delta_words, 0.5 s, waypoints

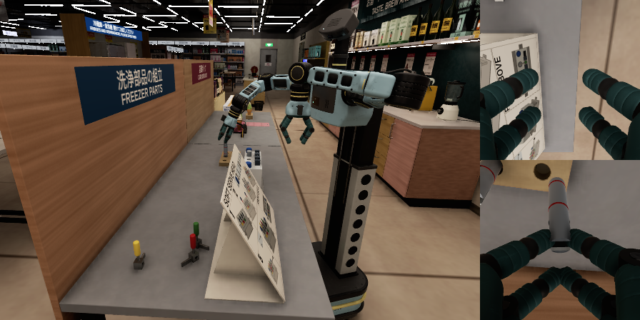R -88 400 1427, -41 91 -5, 11 0 -99, 7, tips 19 -11 129, 19 12 130, -19 5 130, -19 -5 129. L 199 253 921, 0 100 0, 100 0 -6, 35, tips 19 26 131, 19 -25 131, -19 -25 131, -19 25 131. Base. Camera 1375, 1 34 94, 100 -2 0

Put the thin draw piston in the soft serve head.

R right 37 up 78 near 139 ccw 37 close 7t500527483i500460470m500463468r500536469 L near 1 close 1t500500500i500500500m500500500r500500500 B500500500
